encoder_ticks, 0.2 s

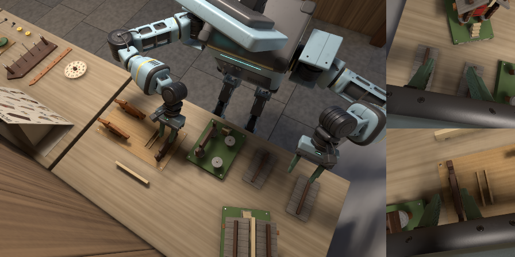R joints 127 37 -96 117 -112 83 84, 533 -139 116, 48 -2 -88, -3 -100 0, 38. L joints 103 79 -51 131 -102 89 50, 462 361 206, 55 0 -84, 0 -100 0, 60. Torso joints 392. Base. Camera 798 188 969, -37 -26 -89, -49 87 -5
3493,2474,957,3382,769,2990,3002,38,3223,2948,1464,3542,888,3058,2612,60,392,0,0,2048

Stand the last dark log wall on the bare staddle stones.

3488,2489,932,3377,751,2963,2994,38,3221,2949,1463,3542,887,3057,2612,60,392,0,0,2048
